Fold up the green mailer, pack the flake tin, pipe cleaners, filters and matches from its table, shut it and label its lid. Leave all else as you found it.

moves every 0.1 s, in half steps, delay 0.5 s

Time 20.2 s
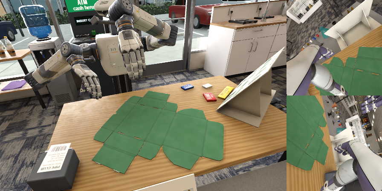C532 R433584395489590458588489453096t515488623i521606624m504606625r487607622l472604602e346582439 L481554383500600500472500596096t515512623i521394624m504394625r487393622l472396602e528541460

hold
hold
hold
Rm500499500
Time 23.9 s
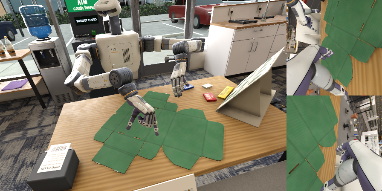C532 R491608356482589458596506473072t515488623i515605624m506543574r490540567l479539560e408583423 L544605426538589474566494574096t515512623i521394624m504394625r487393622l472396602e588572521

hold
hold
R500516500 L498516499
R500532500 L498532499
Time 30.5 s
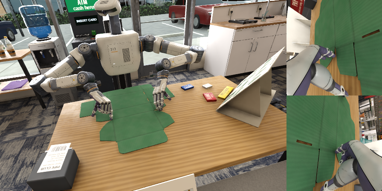C532 R433628408484589457596504473068t515488623i515598626m506543574r490540567l479539560e339596450 L518627428537589472567496575096t515512623i521404627m504393625r487393622l472396602e583584509

Ri500494501
Ri500493502 Li499506501
Ri499493502 Li499506502
Li499507502
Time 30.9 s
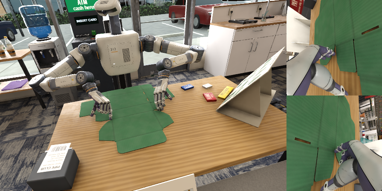C532 R433627408484589457596505473068t515488623i518598626m506543574r490540567l479539560e338595451 L520627428536589473567495574096t515512623i524398625m504393625r487393622l472396602e583584511

R498506495 Li499507502
R498500495i500496500 L504498500i499507501
R498488495i500498500 L504488501
R491476494 L502476501
R481466493i500506499e487472501 L500468500i500492499
R468472489i499511498 L501474503i500488498
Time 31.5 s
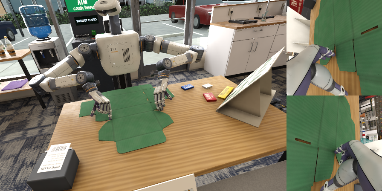C532 R433627408484589457596505473067t515488623i516596626m506543574r490540567l479539560e338595451 L520627429536589473567495574096t515512623i522400626m504393625r487393622l472396602e583584511

R458490486i499511497 L504490510i500489497
R464502488 L506500511
Ri500503499
R496500499 L502500501
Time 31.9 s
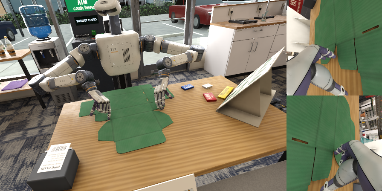C532 R432625407483589458596506473065t515488623i516593627m506543574r490540567l479539560e338594450 L521624429537589474567494574096t515512623i521407627m504393625r487393622l472396602e583583510

hold
hold
hold
hold
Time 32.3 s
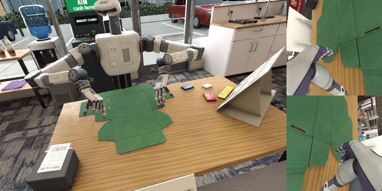C532 R425622405483589458596506473071t515488623i515605624m506543574r490540567l479539560e332588454 L521621430537589474567494574096t515512623i521395624m504393625r487393622l472396602e584581512

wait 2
R498516499 L496516499
R496530499 L494530498e496506494
R496532499 L494532498
R500524500 L497522497
R503514503 L496514500
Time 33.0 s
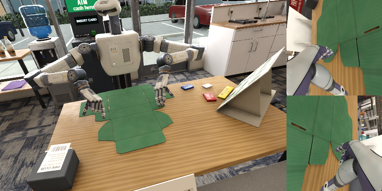C532 R424622404482589458596506473072t515488623i515606624m506543574r490540567l479539560e332588454 L522621430537589474567494574096t515512623i521395624m504393625r487393622l472396602e584581512

R509508506 L493508501
R512504507 L487506501
R516504509 L481506499
R518504509 L478506500
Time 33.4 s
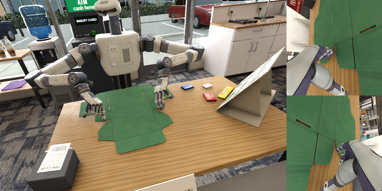C532 R424627404482589458596506473072t515488623i515606624m506543574r490540567l479539560e332589456 L521626430537589474567494574096t515512623i521395624m504393625r487393622l472396602e584582511

R520504510 L477506499i503500500
R513504505
Ri503503500
Li505496499
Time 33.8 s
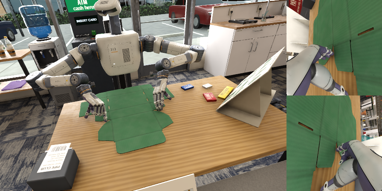C532 R426628405482589458596506473072t515488623i515605624m506543574r490540567l479539560e333591455 L519627430537589473567494574096t515512623i519395624m504393625r487393622l472396602e583584510

Ri504505499
Ri504506498 Li505497499
Ri505507498 Li506498500
R510504502 L501506498i506500500
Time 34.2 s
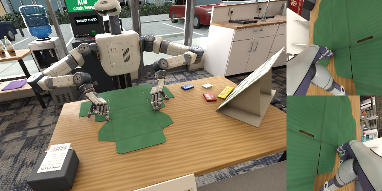C532 R428628407483589457596506473070t515488623i513602624m506543574r490540567l479539560e335593453 L515627430537589473566495575096t515512623i518398625m504393625r487393622l472396602e582585507

R523504503i505508497 L510506496i506501501
R529504503i505509497 L517506494i506502501
R527506502i506511496 L522508494i505503501
R521508502i506512496 L523508492i504504501
R519508501 L520510493i503504501
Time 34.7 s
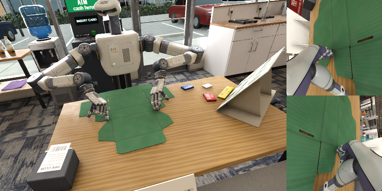C532 R428628407483589457596505472070t515488623i514602625m506543574r490540567l479539560e335593453 L516627430537589473566495575096t515512623i519398625m504393625r487393622l472396602e582585507

R506504500i506512495 L514508497i502504501
R493500497i506511496 L507506503i502504501
R488500497i505509496 L503504503
Li501506502
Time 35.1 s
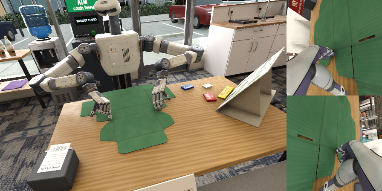C532 R433628407483589457596505472070t515488623i515601625m506543574r490540567l479539560e338595451 L518627429536589472567496574096t515512623i522398625m504393625r487393622l472396602e583584509

Ri502502499 Li501507502
Ri501501500
Ri501500500 Li500506501
R500498500i500499501 L504502501
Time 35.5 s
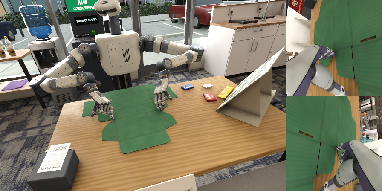C532 R433628407483589457596505472074t515488623i518610622m506543574r490540567l479539560e339596450 L520627428536589472567496574096t515512623i523399625m504393625r487393622l472396602e583584511

R500490500i500497501e501484498 L504494501e499486497
R501478498i499495502e501472498 L502482501i500506501e499474497
R501468498i497496501e500464500 L501468498i499499500e499466497
R500460500i497499500e500460500 L500460500i499491498e499460497
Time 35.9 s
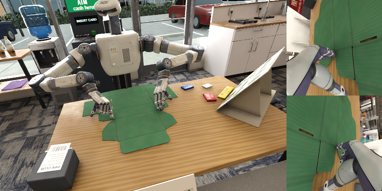C532 R432628407483589458596506473075t515488623i519612621m506543574r490540567l479539560e338595450 L520627428537589473567495574096t515512623i523401626m504393625r487393622l472396602e583583511

R500452500e501456498 L500450500i499489498e501454498
R500444500e501454498 L500444500i500491498e501452498
R500452500e500456500 L500452500i500495499e500454500
R500454500e500454500 L500456500e500454500
